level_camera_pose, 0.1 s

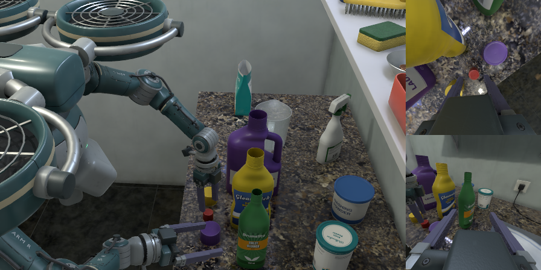R 13 815 707, 87 26 41, 42 0 -91, 80. L 16 939 958, 4 100 -3, -64 0 -77, 50. Camera 1007, 0 58 81, 100 0 0
R503704427587526541542500409080 L504735489504600497436500423050

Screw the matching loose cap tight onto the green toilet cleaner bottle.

L504736489
